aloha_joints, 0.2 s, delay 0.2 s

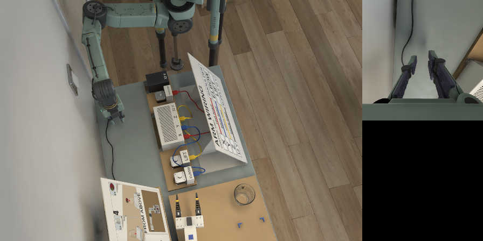R joints 70 105 -86 101 105 -91 -11, 703 -158 78, 1 0 -100, -67 75 0, 27. Torso joints 571. Base. Camera 1286 298 1504, -40 -12 -91, -24 97 -2
[1.226, 1.832, -1.494, 1.755, 1.840, -1.591, -0.185, 0.23, 0.571, 0.000, 0.000, 0.000]

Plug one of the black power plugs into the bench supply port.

[1.234, 1.831, -1.499, 1.756, 1.836, -1.593, -0.173, 0.23, 0.571, 0.000, 0.000, 0.000]
